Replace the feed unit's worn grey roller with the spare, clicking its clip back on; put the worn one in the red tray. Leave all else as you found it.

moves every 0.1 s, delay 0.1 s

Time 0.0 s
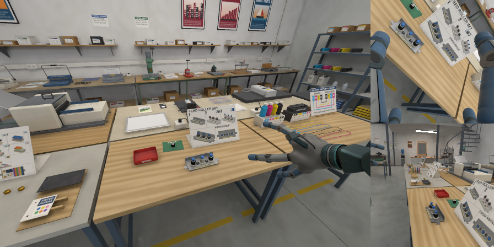C529 R578580347477555580594491533160t500407658i593500658m500593658r407500658e558556245

hold
B505500505
B517500517
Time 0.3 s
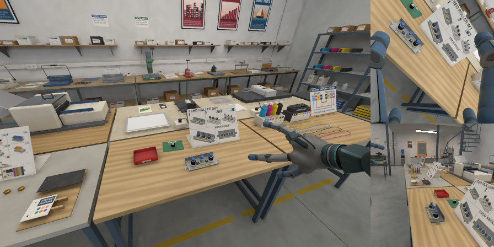C529 R578580347477555580594491533160t500407658i593500658m500593658r407500658e558556245

B533501532
R498501504 B545502544
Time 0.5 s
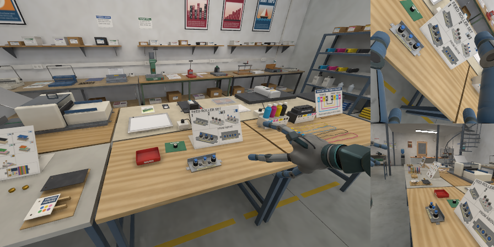C529 R578579348476554581594491533160t500407658i593500658m500593658r407500658e557556246

B549502548
B547502545
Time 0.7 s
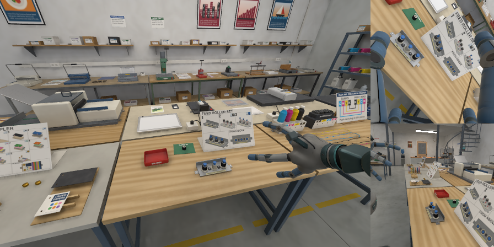C529 R578580348476554580594491533160t500407658i593500658m500593658r407500658e557556245

B539501537
B525501524
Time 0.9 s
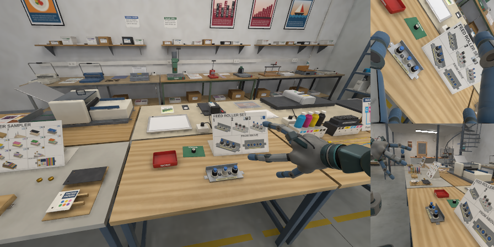C529 R578580348476555580594491533160t500407658i593500658m500593658r407500658e557556245

hold
R502499496
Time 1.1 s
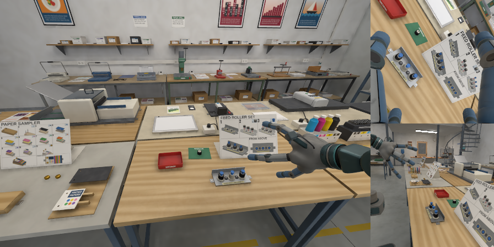C529 R578580347477555580594491533160t500407658i593500658m500593658r407500658e558556244

hold
hold
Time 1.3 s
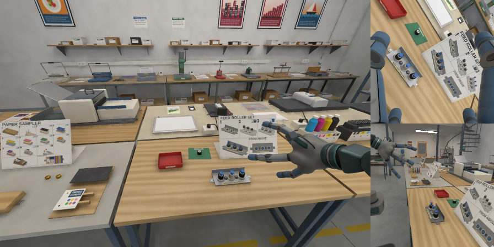C529 R578580348477555580594491533160t500407658i593500658m500593658r407500658e557556246

hold
hold
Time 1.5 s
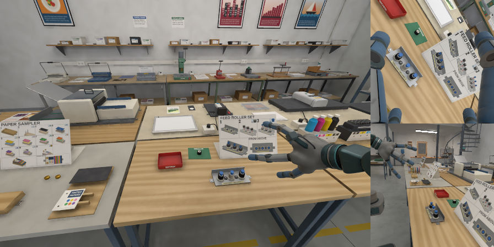C529 R578580347477555580594491533160t500407658i593500658m500593658r407500658e558556245

hold
hold
R498512510497499498500t500508500i492500500m500492500r508500500
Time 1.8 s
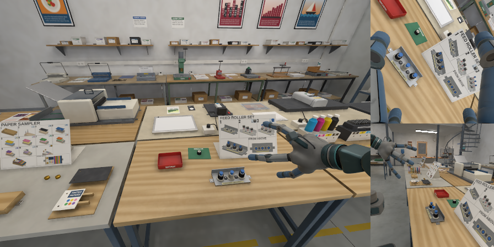C529 R578580347477555580594491533160t500407658i593500658m500593658r407500658e558556245

R495525520493497496500t500512500i488500500m500488500r512500500
R493535529489495495500t500511500i489500500m500489500r511500500
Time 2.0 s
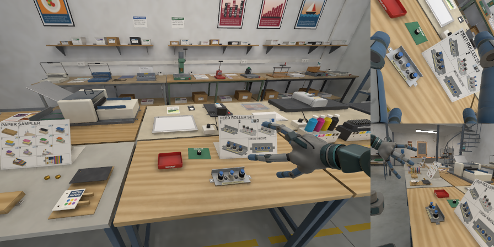C529 R578581349477556580594491534160t500409658i592500658m500592658r408500658e558556246

R492540532486495493500t500511499i490500499m500490499r510500499
R492540533485494491500t500511500i489500500m500489500r511500500
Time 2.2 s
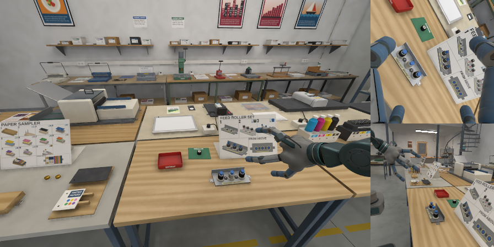C529 R576589355476563574592490538146t500418658i583500658m500583658r417500658e561555250

R492539532484494491500t500511500i489500500m500489500r511500500
R493537531484494491500t500512500i489500500m500488500r512500500
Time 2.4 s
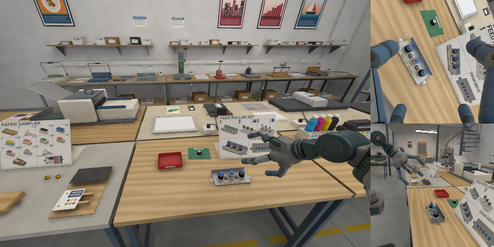C529 R575598361477572565589489544134t500425657i577500658m500577658r423500658e565555257

R493536530484494491500t500511500i489500500m500489500r511500500
R492536529484494491500t500511500i489500500m500489500r511500500
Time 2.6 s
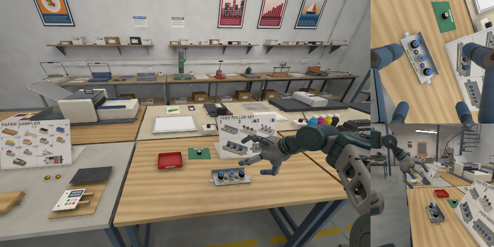C529 R573606368478580555586490549120t500431658i571500658m500571658r429500658e568554266

R492536529484494491500t500512500i489500500m500489500r511500500
R493536529484494491500t500512500i489500500m500489500r511500500
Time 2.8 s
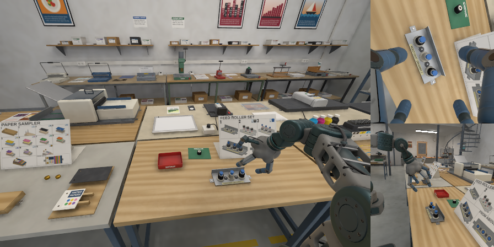C529 R572612372480586547584490553110t500437658i566500658m500566658r434500658e570554276

R493538529484494490500t500512500i489500500m500488500r512500500
R493541529484494490500t500512500i488500500m500488500r512500500
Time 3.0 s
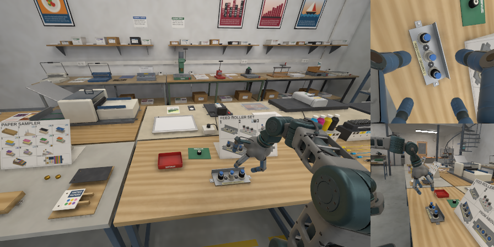C529 R571620378483592536581492559096t500444658i560500658m500559658r441500658e570554288

R493544528485494491500t500512500i488500500m500488500r512500500e494513561
R494547525486495491500t500513500i487500500m500487500r513500500
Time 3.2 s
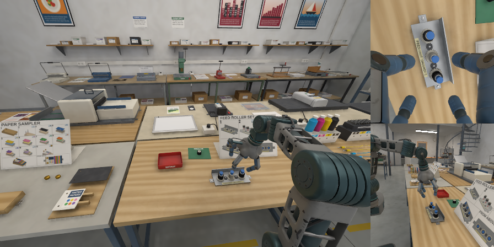C529 R569628383488597523577494563082t500452658i553500658m500552658r448500658e569556301

R495548520487495492500t500513500i487500500m500487500r513500500
R496540513491496494500t500512500i487500500m500487500r513500500
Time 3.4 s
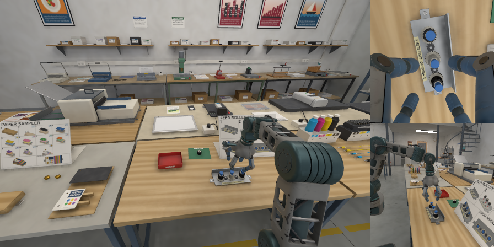C529 R568641390494599509573498568063t500461658i544500658m500544658r456500658e568559314

R499531506496498496500t500506500i487500500m500487500r513500500
R501523501t500504500i494500500m500494500r506500500
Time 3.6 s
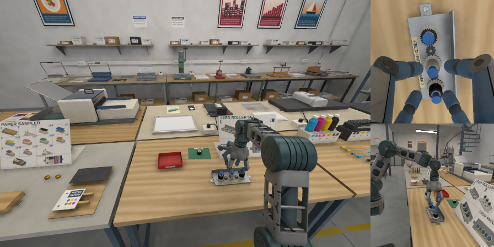C529 R567650392498600501571501571047t500470658i536500658m500536658r464500658e566563323

R500519500i494500500m500494500r506500500
R500512500t500505499i494500498m500494498r506500498
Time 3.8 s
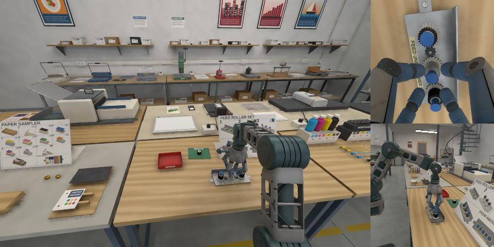C529 R567654393500600500571500571039t500472658i531500658m500530658r470500658e565564326

R500504500500500500500t500501500i497500500m500498500r502500500
Ri499500500
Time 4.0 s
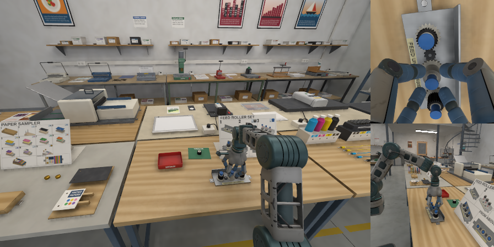C529 R567658393500600500571500571036t500473658i529500658m500528658r472500658e565564326

R500500500t500498500
Rt500505500i495500500m500495500r505500500
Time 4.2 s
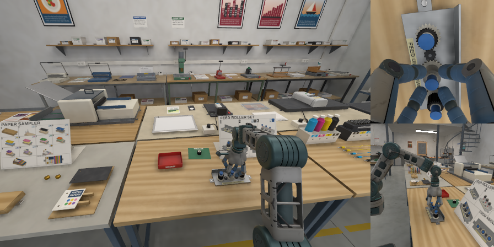C529 R567658393500600500571500571033t500474658i526500658m500526658r474500658e565565327

R500498499
R499497500i495500500m500494500r506500500
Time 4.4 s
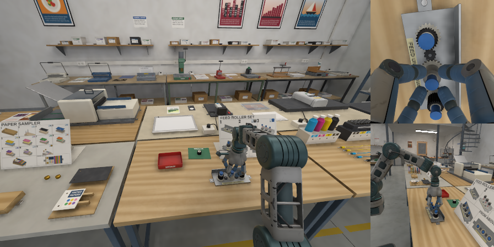C529 R567658393500600500571500571029t500477658i524500658m500525658r475500658e565565327

R499498500t500505500i495500500m500494500r506500500
R499499500t500505500i495500500m500495500r505500500
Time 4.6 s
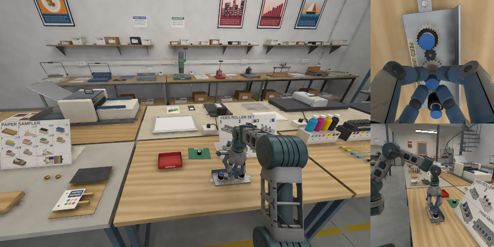C529 R567657393500600500571500571023t500480658i522500658m500521658r479500658e565564326

Rt500505500i495500500m500494500r506500500
R500499500t500500499i495500500m500497500r501500500
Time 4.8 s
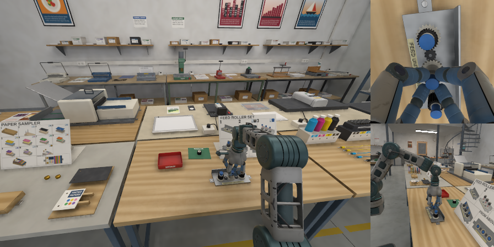C529 R567657393500600500571500571018t500482658i519500658m500519658r481500658e565564326

Rt500506497i493500496m500492496r508500496
R500499500t500515492i479500488m500478487r522500487
R500498500t500523487i468500478m500467478r533500478
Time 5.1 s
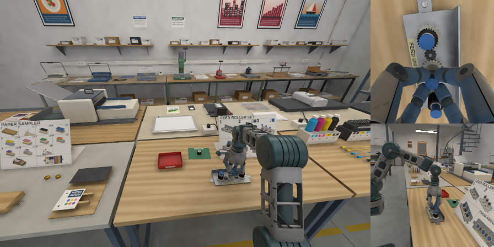C529 R567657393500600500571500571017t500482658i518500658m500518658r482500658e565564326

Rt500524485i466500476m500465475r535500475
R500495500t500523486i467500476m500466475r534500476
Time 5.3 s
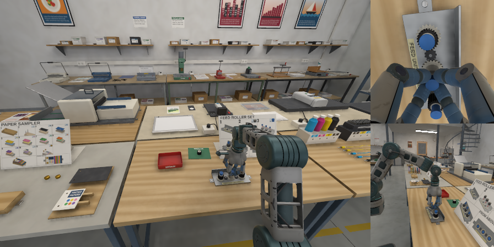C529 R567657393500600500570500571011t500485656i515500656m500515657r485500657e565564326

R500496500t500522486
R500495500r533500476
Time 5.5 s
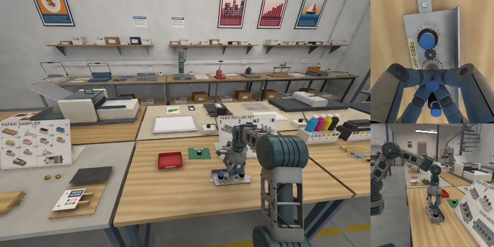C529 R567657393500600500571500571010t500486656i515500656m500515657r485500656e565564326

R500493499
R500489500
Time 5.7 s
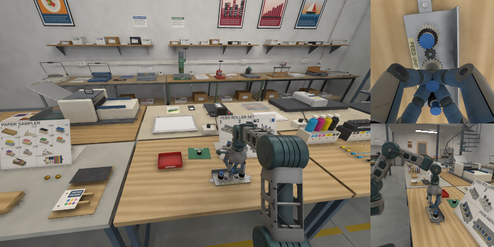C529 R567656393500600500571500571010t500486656i515500656m500515657r486500656e565564326

R500487500
R500491500
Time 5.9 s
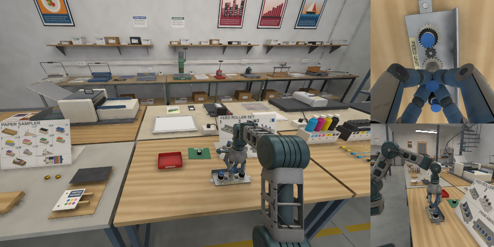C529 R567653393500600500571500571010t500486656i515500656m500515657r486500656e565563325

hold
hold
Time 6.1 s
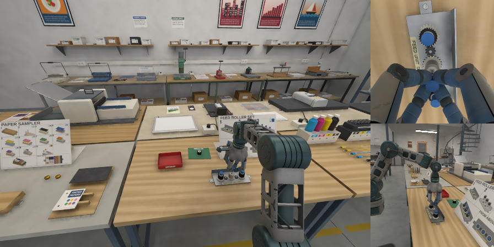C529 R567651393500600500571500571010t500486656i515500656m500515657r486500656e564563324

hold
R501500488
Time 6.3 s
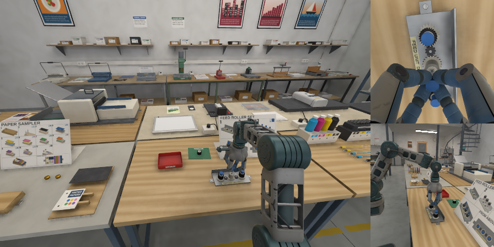C529 R567651393500600500571500571010t500486656i515500656m500515657r486500656e564563324

R503501474
R505503463
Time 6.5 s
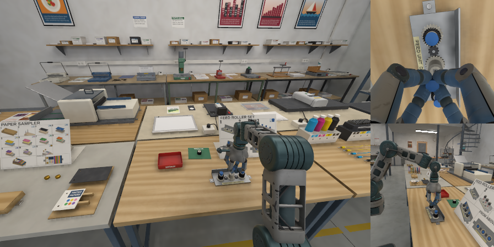C529 R567651389500600500571500571010t500486656i515500656m500515657r486500656e565562323

R505508459
R504520464
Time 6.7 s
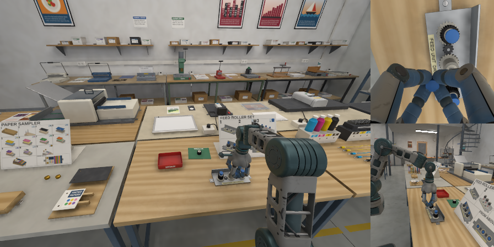C529 R568652381500600500571500571010t500486656i515500656m500515657r486500656e566560316

R504531473e507501489
R502533485
